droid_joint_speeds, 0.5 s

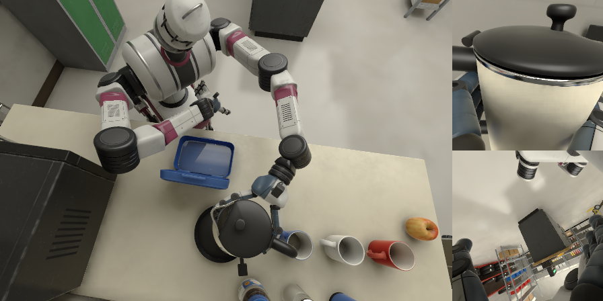R joints 154 18 67 131 -38 -27 -115, 360 90 822, -45 55 -70, -89 -27 36, 126, tips 0 -90 135, 23 89 137, 0 89 137, -23 89 137. L joints 143 1 87 39 -19 -39 29, 867 -177 1100, 30 -94 -18, -95 -30 -3, 126, tips 0 86 138, 23 -56 147, 0 -59 146, -23 -61 146. Torso joints 13. Camera 822 -221 1633, -26 23 -94, 60 80 3

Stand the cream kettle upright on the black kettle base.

[0.00, 0.00, 0.00, 0.00, 0.00, 0.00, 0.00, 0.00, 0.000, 0.000, 0.000, 0.000, 0.000, 0.000, 0.000, 0.000, 0.000, 0.000, 0.000, 0.000, -0.14, -0.21, 0.06, -0.22, 0.05, -0.09, -0.20, 0.11, 0.000, 0.000, 0.000, 0.000, 0.000, 0.000, 0.000, 0.000, 0.000, 0.000, 0.000, 0.000, 0.000]
